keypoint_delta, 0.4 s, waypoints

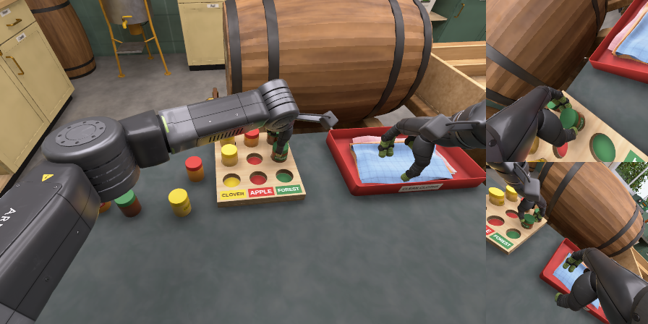R 317 360 334, 0 100 0, -14 0 99, 52, tips 14 13 124, 24 79 125, 7 80 125, -10 41 66, -22 40 59. L 105 445 473, 0 100 0, -29 0 -96, 37, tips 15 -21 124, 24 -72 125, 6 -73 125, -10 -43 56, -22 -42 51. Base. Head -3 42. Camera 512, 0 73 68, 100 0 0

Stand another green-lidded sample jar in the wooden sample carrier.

R500500500501500496499500505t500499500i500500500m500500500r500500500l500500499 L499501500499501496501501504t500501500i500499500m500499500r500500500l501501500 B500500500
